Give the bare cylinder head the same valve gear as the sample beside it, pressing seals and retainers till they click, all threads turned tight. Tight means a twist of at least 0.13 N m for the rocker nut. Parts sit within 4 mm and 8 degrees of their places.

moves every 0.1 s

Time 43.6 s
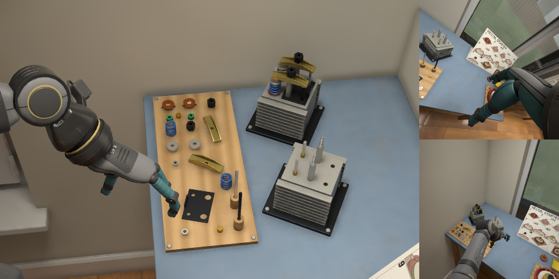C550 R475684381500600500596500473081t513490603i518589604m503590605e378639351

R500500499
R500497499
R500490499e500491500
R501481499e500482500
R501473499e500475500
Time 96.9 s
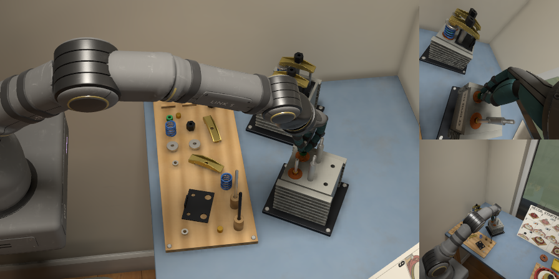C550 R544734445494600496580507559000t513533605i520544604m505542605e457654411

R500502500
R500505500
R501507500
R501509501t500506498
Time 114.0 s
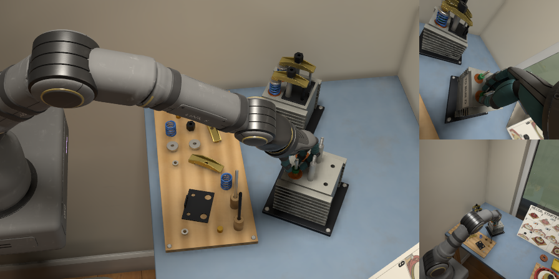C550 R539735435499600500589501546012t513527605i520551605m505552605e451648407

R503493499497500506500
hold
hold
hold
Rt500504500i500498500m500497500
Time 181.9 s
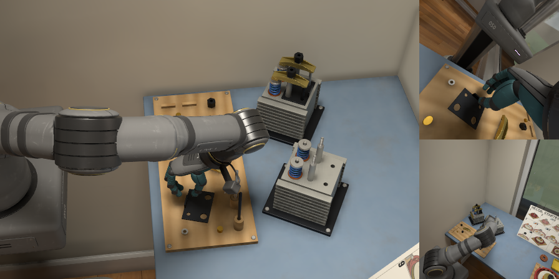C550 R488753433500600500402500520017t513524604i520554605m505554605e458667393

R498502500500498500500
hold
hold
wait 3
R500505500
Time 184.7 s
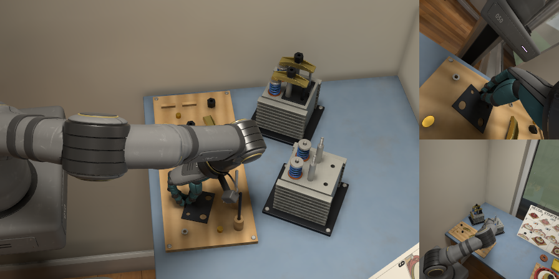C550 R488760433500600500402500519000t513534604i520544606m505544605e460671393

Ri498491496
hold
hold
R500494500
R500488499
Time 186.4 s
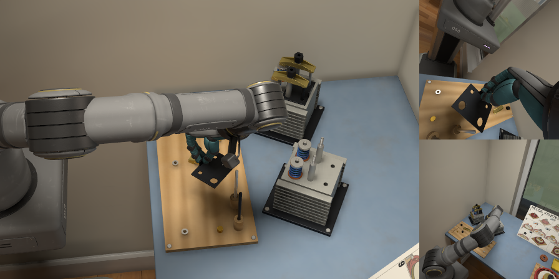C550 R497726433500600500420500560000t513533604i520544605m507544605e451656391

R516495500500522500500
R516496499500522500500
R516496500500522500500
R516496500500522500500
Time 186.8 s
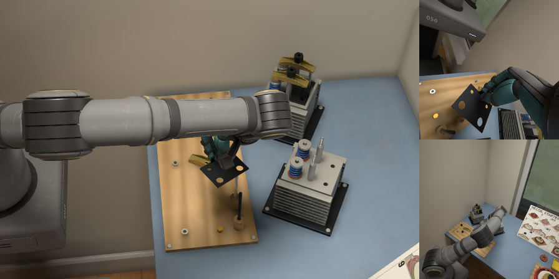C550 R503725433500600500439500580000t513533604i520544605m507544605e450656390

R515496500500522500500
R516496499500522499500
R516496499500522499500
R516496500501521499500
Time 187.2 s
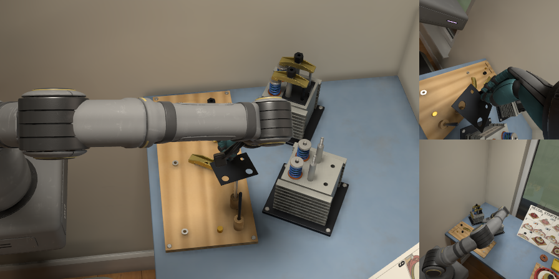C550 R509723433500600500463500593000t513533604i520544605m507544605e449655390

R515496500501521500500
R515496500500522500500
R516496500500522500500t503518492m497491495
R516496500500522500500
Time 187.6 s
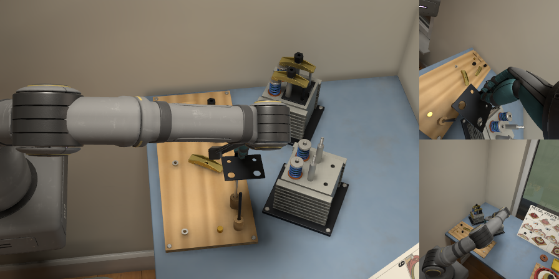C550 R514722433500600500490500599000t513533604i520544605m506544605e447653390

R516496500500522500500
R516496499500522500500m501493497
R516496500500522499500
R516496500500522499500
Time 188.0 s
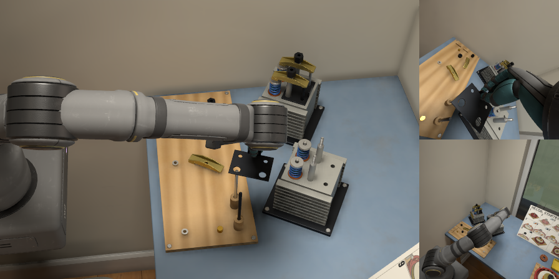C550 R519721433499600500514500599000t514534604i520545605m504543605e446651391

R515496500500522499500
R515496500500520500500
R510497499500514500500
R505498500
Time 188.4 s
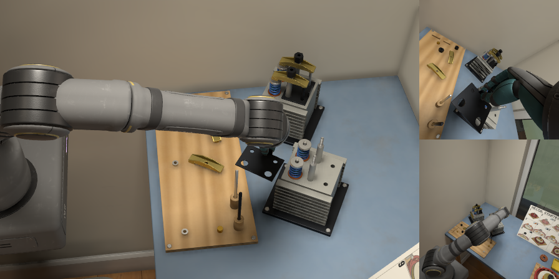C550 R525720433500600500539500592000t514534604i520545605m505543605e445648393

Rt501518493m499492496
hold
hold
hold
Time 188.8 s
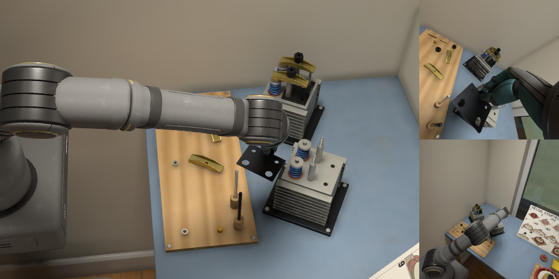C550 R525720433500600500542500591000t514534604i520545605m504543605e445648393

hold
hold
R500500501
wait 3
R505498499500508500500t500518492m500493496
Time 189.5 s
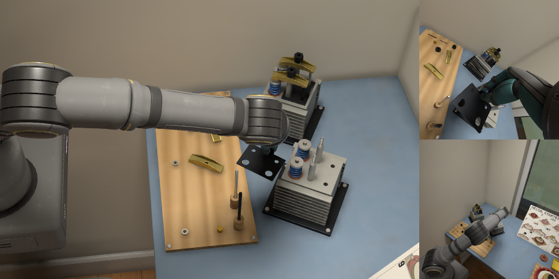C550 R525720433500600500542500591000t514534604i520545605m504543605e445648393

R511496499500515500500
R515495500500521500500
R516496500500522500500
R516496500500522500500
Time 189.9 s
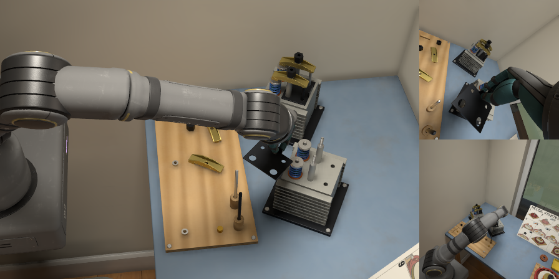C550 R530719433500600500560500580000t513534604i520545605m505544605e444645396

R516496500500522500500
R516496500500522500500
R516496500500522500500
R516496500499522500500
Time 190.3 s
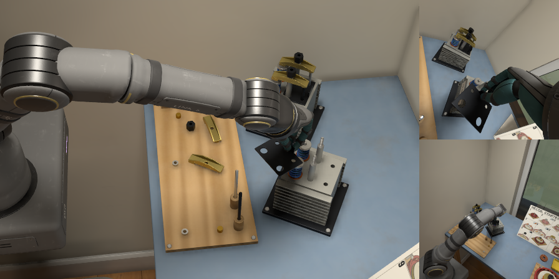C550 R536718433499600501580500560000t513534604i520545605m505544605e445643402

R516496500499522500500
R516495500499522499500
R515496500500522499500
R516496500500522499500
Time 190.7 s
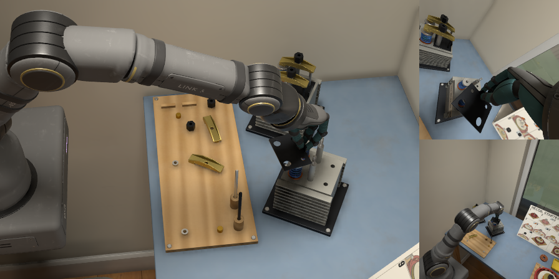C550 R541716433500600500593500536000t513534604i520545605m505544605e446642410

R516497500500522500500
R516497500500522500500
R515498500500522500500
R515498499500522500500
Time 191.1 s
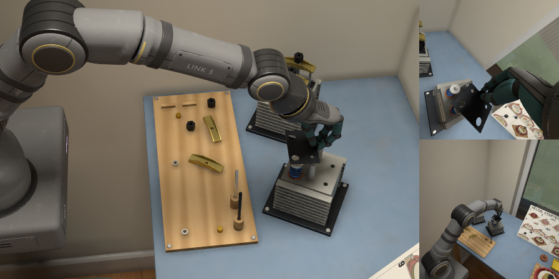C550 R547716433500600501599500510000t513534604i520545605m505544605e448642419

R516498499499522500500
R516499499499521500500
R515499500499521499500
R514500500500519499500
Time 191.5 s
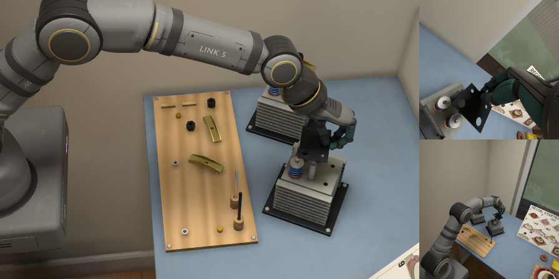C550 R552715433499600500599501487000t513534604i520545605m505544605e451646428

R512501500500517500500
R511502500500514500500
R509502500500512500500
R506504499500509500500
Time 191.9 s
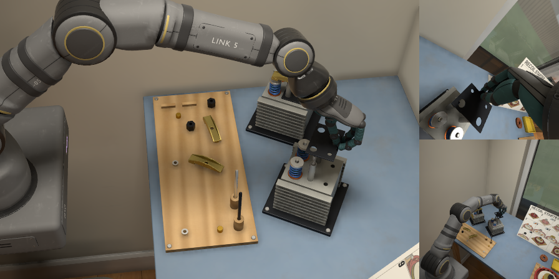C550 R557716433500600500594500465000t513534604i520545605m505544605e455652433

R503505499
R501505499500503500500
R501503500
hold
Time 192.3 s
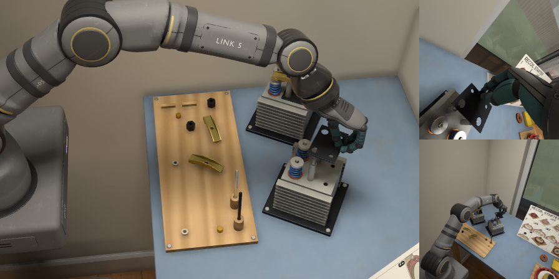C550 R558718433500600500592500460000t513534604i520545605m505544605e456654434

R500500499
hold
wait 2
R500500500499498501500
R500501500498495502500
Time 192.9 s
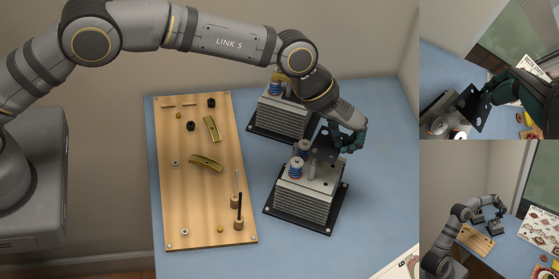C550 R558718433500600500592500460000t513534604i520545605m505544605e456654434

R500502499497494503500
R501503499497494503500t499517492i498490495
R500503499498496502500
R500503500
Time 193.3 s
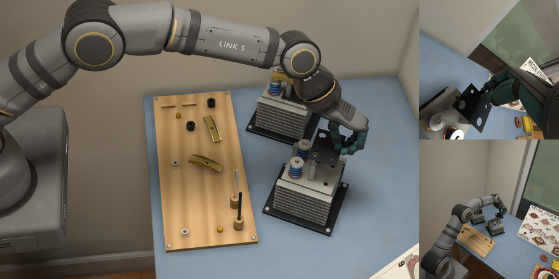C550 R558719433496600496594502467000t513534604i521544605m505544605e457655433

R500503500
R500505500t501518492i497492497
R500507499
R500509499
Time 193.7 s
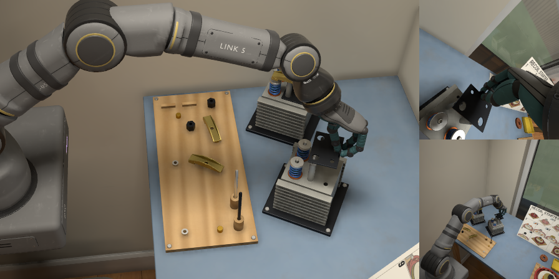C550 R558721433496600496594502467000t513534604i521544605m505544605e458655433

R500509499
R500508500
R499505500
hold
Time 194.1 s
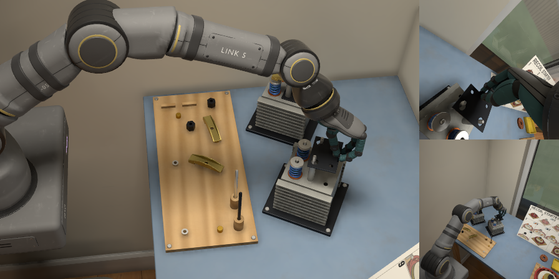C550 R558724433496600496594502467000t513534604i520544605m505544605e458656434

R500500499
hold
hold
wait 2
R500501500498504500500
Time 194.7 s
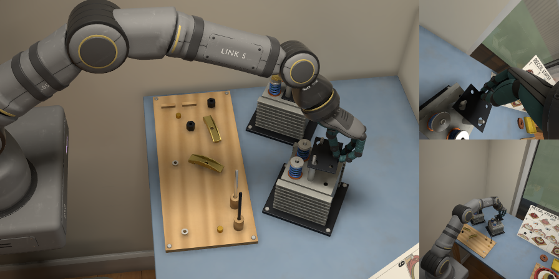C550 R558724433496600496594502467000t513534604i520544605m505544605e458656434

R501502500497507501500
R501502500498507501500
R501501499499505501500
hold
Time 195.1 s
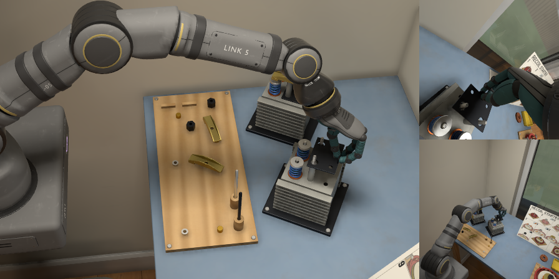C550 R558725433495600494592502460000t513534604i520544605m505544605e459659436

hold
Rt502518493i497490496
hold
hold
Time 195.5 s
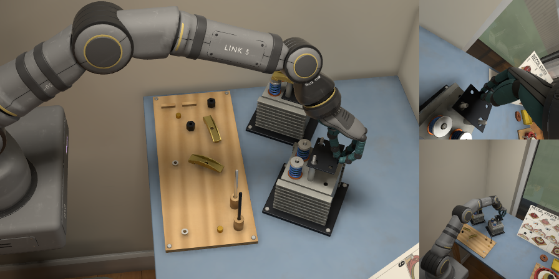C550 R558725433495600494591502460000t513533604i520544605m505544605e459659436

R499500500500501500500
hold
R499501500500501501500
R500502500
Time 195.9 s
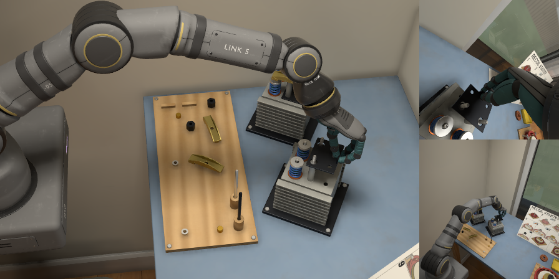C550 R558725433495600494591502459000t513534604i520544605m505544605e459659436

R500502500
R500502500
R500502499
hold
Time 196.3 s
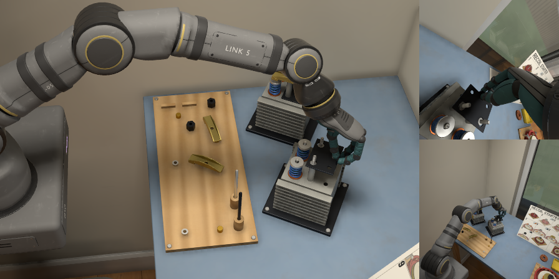C550 R558726433494600494591503459000t513534604i520544605m505544605e460660437

R500501499
hold
hold
hold
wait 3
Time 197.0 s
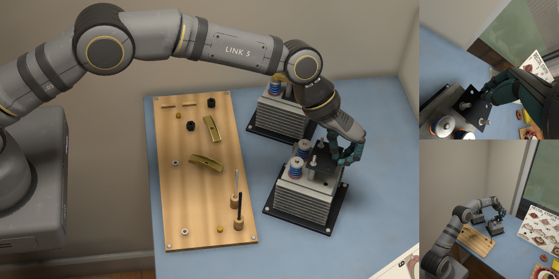C550 R558727433494600494591503459000t513534604i520544605m505544605e460660437

R500504499
R499510499
R499516499
R500519500
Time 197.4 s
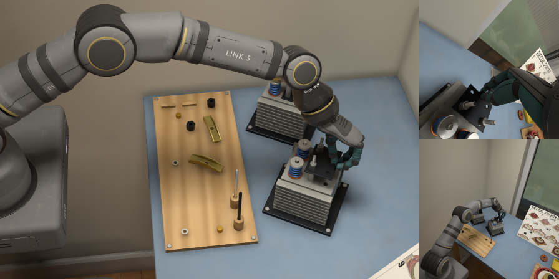C550 R558731433494600494591503459000t513534604i520544605m505544605e460661437

R500519500
R500516500
R499513499
R500509499
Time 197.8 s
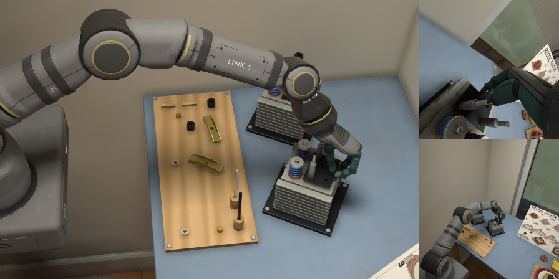C550 R558737433494600494591503459000t513534604i520544605m505544605e461664437

R500505499
hold
hold
hold
Rt501509497i498495498m500496499
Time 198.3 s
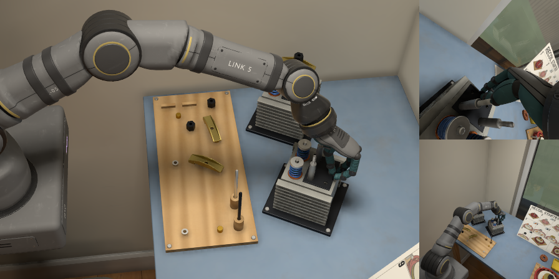C550 R558738433494600494591503459000t513534604i520544605m505544605e462664438

Rt499500500i500499500m500499500
Rt500499500i500501500m500501500
Rt500499500i500502500m500502500
Rt500499499i500502499m500502499
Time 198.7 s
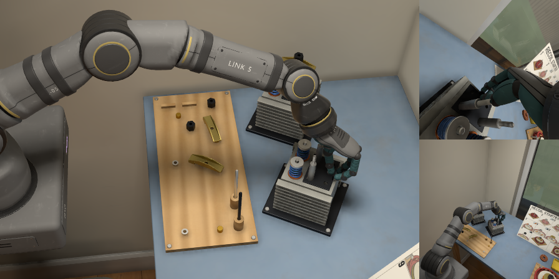C550 R558738433494600494591503459002t513531605i520545606m505546606e462664438

Rt500498500i500503500m500503500
Rt500494500i500506500m500506500
Rt500495500m500505500
Rt500497500
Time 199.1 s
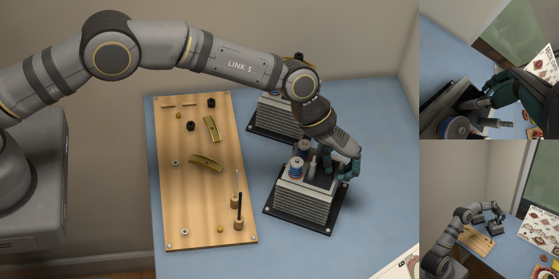C550 R558738433494600494591503459012t513527605i520551605m505551606e462664438

hold
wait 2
R500496500
R499491500
R498484499
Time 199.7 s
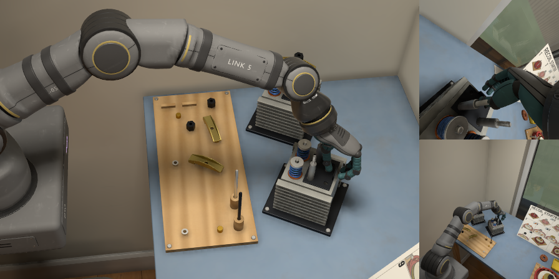C550 R558736433494600494591503459013t513526605i520552605m505552606e461664438

R497481498
R496479498500499500500
R495481498
R496487498
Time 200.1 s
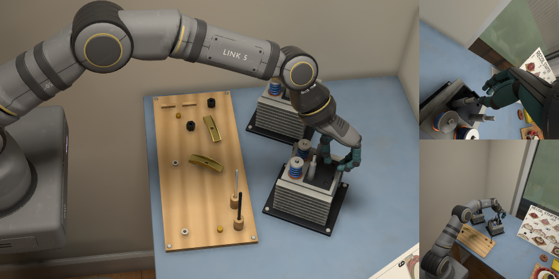C550 R556729433494600494591503459013t513526605i520552605m505552606e459659437

R498493499
hold
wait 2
Rt500497501i500506502m500497498
Rt500485502i499518502m499488487
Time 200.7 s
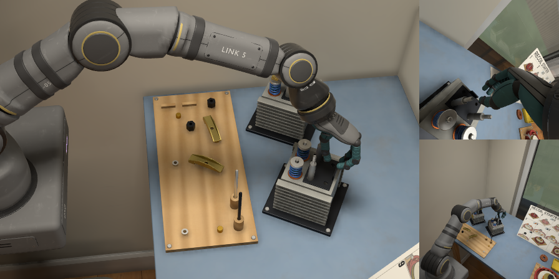C550 R556728433494600494591503459014t513526605i520553606m505551605e459658437

Rt500473501i496529501m499483471
Rt500468498i496530497m500488464
Rt500475497i495521496m501496473
Ri496510497m501500486
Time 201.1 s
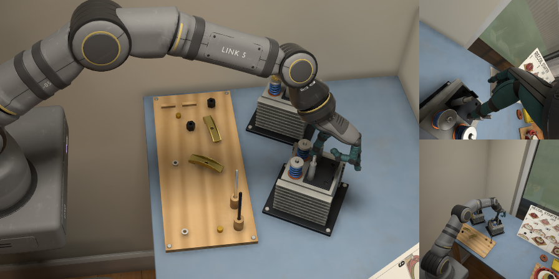C550 R556728433494600494591503459052t513495605i516584606m505535569e459658437

hold
Ri498502499m500501496
Rt500499500
hold
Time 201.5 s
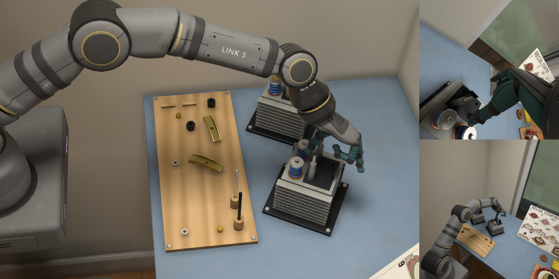C550 R556728433494600494591503459061t513489603i513588604m505537563e459658437

hold
R499494499501499499500t500508501i500497501
R496489498t500511498i500492498
R490484496501497499500t500511495i500488493
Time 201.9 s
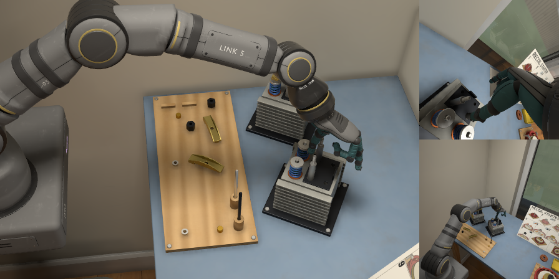C550 R555726432495600495592502460048t513498603i513581605m505537562e458657436

R482484493501496500500t500512489i500488489
R472488490501493499500t500511488i500490488
R463495487501491499500t501512491i501490492
R455504485502489499500t501511495i501490496
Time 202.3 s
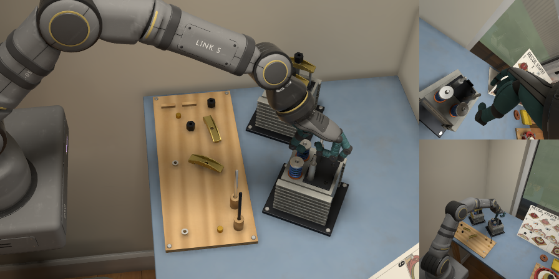C550 R547722429497600495594501467030t513510592i513568593m505537562e450646434

R451510484502489499500t501510498i501491499
R450513484502489499500t501511499i501489500
R452514484502489500500t500501500i500499500
R457513486502490500500t499496500i500499500
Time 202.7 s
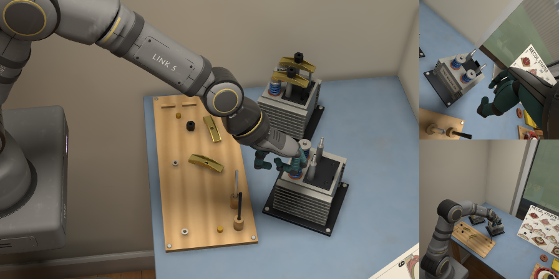C550 R528727424499600498598500482015t514520590i514558592m505537562e438636429

R463512487502491500500t500499500i500497500
R469510490502492500500t500502500
R474508491502494500500
R481505493501495500500t500504500
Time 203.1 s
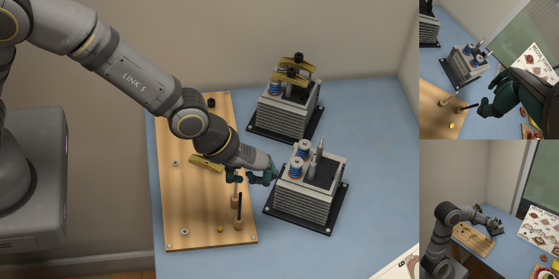C550 R517730420501600500600499492013t514520590i514555592m505537562e432632422

R487504495t501504500
R492503497500498501500t500501499i500497499
Rt500505498i501493497m500500498
Rt501500500i500499500m500500501
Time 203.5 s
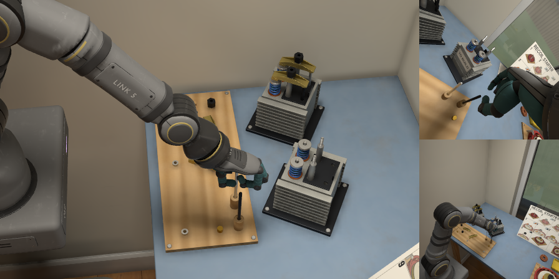C550 R514731419500600500600500494007t514524589i515551590m505537561e430631420

R500500500t500504499i500498499m500500499
Rt500500501i499504501m500500501
hold
hold
R500504499i500501501
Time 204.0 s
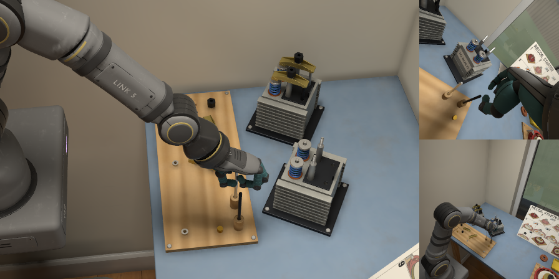C550 R513731419500600500600500494008t514525590i515554591m505536562e430631420

R500509499
R500514499
R500515499
R500515499
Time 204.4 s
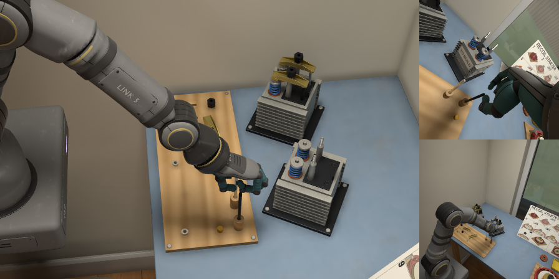C550 R513735419500600500600500494008t514525590i515554592m505536562e433632420

R500513499
R500511500
R500507500
R500504500
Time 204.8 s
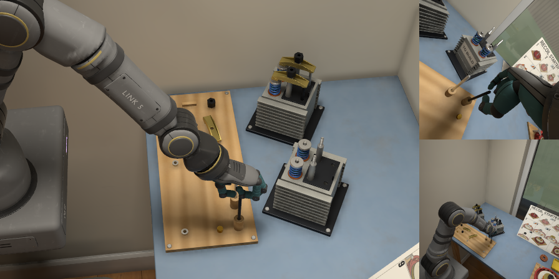C550 R513740419500600500600500494008t514525590i515554592m505536562e436634421

hold
hold
hold
Rt500505500i500495500
hold
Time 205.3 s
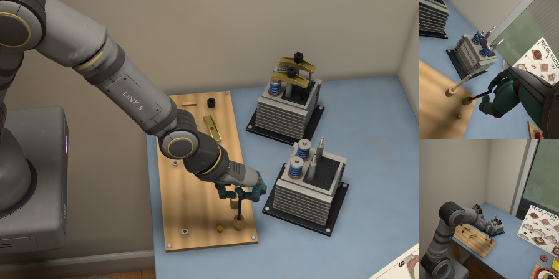C550 R513740419500600500600500494005t514527590i515552592m505536562e436634421

Ri500495500
Ri501495500
Ri501495500
Rt501502500i501495500
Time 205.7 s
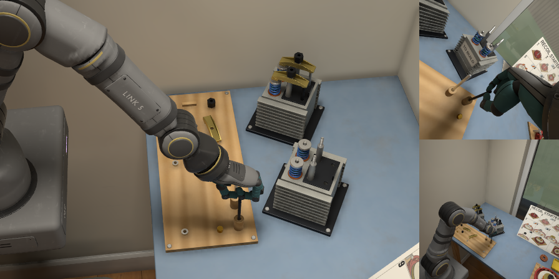C550 R513740419500600500600500494000t514530590i516547592m505536562e436634421

Rt500503500i500495499
Rt500501499i500498498
Rt501503498i501497497m500500498
Rt501504497i501496497m500500497
